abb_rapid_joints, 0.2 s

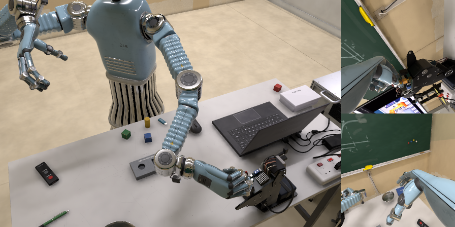R joints 77 59 -26 122 -105 72 -90, 511 12 453, -18 71 -68, 98 17 -7, 108, tips 16 23 126, 25 155 127, 7 155 127, -11 156 122, -28 156 103. L joints 65 56 -64 47 4 -98 23, 533 636 222, -82 56 -14, -56 -83 -1, 0, tips 17 -78 127, 18 -94 126, 7 -74 69, -9 -65 57, -21 -58 55. Torso joints 327. Camera 1077 596 940, -69 -25 -68, -34 94 0
T_ROB_R: MoveAbsJ [76.5,59.1,-26.2,121.6,-105.4,72.5,-90.0], vmax, fine, tool0;
T_ROB_R: g_MoveTo 108.0;
T_ROB_R: Set_thumb [16.1,22.8,126.3];
T_ROB_R: Set_index [24.9,155.3,127.3];
T_ROB_R: Set_middle [6.5,155.1,127.3];
T_ROB_R: Set_ring [-11.4,155.8,122.5];
T_ROB_R: Set_little [-28.0,155.9,103.0];
T_ROB_L: MoveAbsJ [64.8,56.4,-64.0,47.3,3.9,-98.3,22.9], vmax, fine, tool0;
T_ROB_L: g_MoveTo 0.0;
T_ROB_L: Set_thumb [17.1,-78.3,126.6];
T_ROB_L: Set_index [18.4,-93.5,126.4];
T_ROB_L: Set_middle [6.8,-73.6,69.5];
T_ROB_L: Set_ring [-9.5,-65.3,57.2];
T_ROB_L: Set_little [-20.6,-58.2,55.4];
Set_torso [326.8];

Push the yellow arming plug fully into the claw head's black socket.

T_ROB_R: MoveAbsJ [76.5,59.3,-26.1,121.6,-105.4,72.5,-90.0], vmax, fine, tool0;
T_ROB_L: MoveAbsJ [64.4,57.2,-63.5,49.4,3.5,-99.4,24.6], vmax, fine, tool0;
T_ROB_L: Set_thumb [18.3,-86.6,123.8];
T_ROB_L: Set_index [19.8,-84.3,124.1];
T_ROB_L: Set_middle [7.0,-71.8,68.6];
T_ROB_L: Set_ring [-10.0,-64.9,57.1];
T_ROB_L: Set_little [-19.6,-58.3,56.0];
